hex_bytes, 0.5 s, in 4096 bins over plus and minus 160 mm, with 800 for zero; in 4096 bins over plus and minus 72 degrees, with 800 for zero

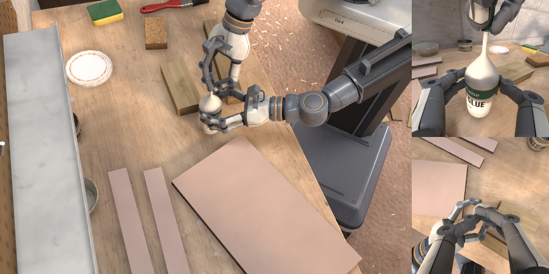R 52 728 595, -24 93 -26, -74 0 68, 0, tips 0 -5 144, 12 -1 143, -12 12 146. L 49 819 596, -95 26 17, 17 0 98, 45, tips 0 33 145, 12 -28 146, -12 -30 146. Camera 1780, 4 85 53, 100 -5 0

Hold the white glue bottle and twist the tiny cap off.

8127EB83199C8D44A6FED8008237E38007D07D78008077FE800800800800800800C2D800800800800800800800800800
